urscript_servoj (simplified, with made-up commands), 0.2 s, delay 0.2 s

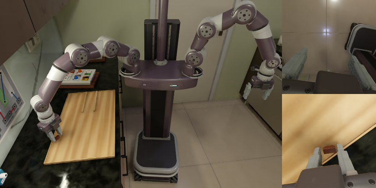R joints 44 56 19 59 -1 47 -112, 425 -548 36, -1 0 -100, 93 -37 -1, 36. L joints 70 13 33 99 0 35 -70, 181 525 138, 0 0 -100, 0 -100 0, 94. Torso joints 761. Base. Camera 1007 -50 770, -79 -6 -61, -6 100 -2
right: servoj([0.7745, 0.9767, 0.3319, 1.0223, -0.0090, 0.8227, -1.9563])
right: rq_move(157)
left: servoj([1.2293, 0.2274, 0.5831, 1.7236, -0.0004, 0.6088, -1.2291])
left: rq_move(0)
set_torso([0.761])
set_base([0.000, 0.000, 0.0000])

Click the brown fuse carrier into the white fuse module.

right: servoj([0.7775, 0.9801, 0.3330, 1.0199, 0.0006, 0.8156, -1.9657])
right: rq_move(254)
